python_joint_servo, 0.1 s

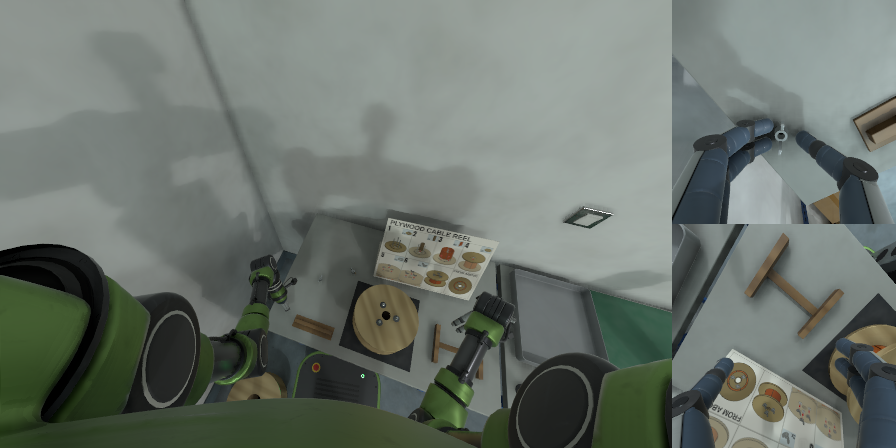R joints 31 -17 113 -18 -60 -152, 352 -421 188, 0 0 -100, -56 83 0, 112, tips 0 -65 145, 12 64 147, -12 64 147. L joints 18 1 66 15 -104 22, 352 278 13, 0 0 -100, -76 -65 0, 24, tips 0 21 145, 12 -20 146, -12 -20 146. Torso joints 842. Base. Camera 102 11 1033, 55 9 -83, 15 -99 0
right.servo_j([0.549, -0.294, 1.977, -0.311, -1.055, -2.647])
right.gripper.move(0.112)
right.move_thumb(0.000, -0.065, 0.145)
right.move_index(0.012, 0.064, 0.147)
right.move_middle(-0.012, 0.064, 0.147)
left.servo_j([0.307, 0.012, 1.151, 0.265, -1.816, 0.383])
left.gripper.move(0.024)
left.move_thumb(0.000, 0.021, 0.145)
left.move_index(0.012, -0.020, 0.146)
left.move_middle(-0.012, -0.020, 0.146)
torso.move(0.842)
base.move(0.000, 0.000, 0.000)

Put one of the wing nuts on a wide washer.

right.servo_j([0.548, -0.293, 1.976, -0.312, -1.055, -2.647])
right.move_thumb(0.000, -0.065, 0.146)
left.servo_j([0.307, 0.013, 1.149, 0.265, -1.815, 0.383])
left.gripper.move(0.015)
left.move_thumb(0.000, 0.015, 0.143)
left.move_index(0.012, -0.016, 0.145)
left.move_middle(-0.012, -0.016, 0.145)
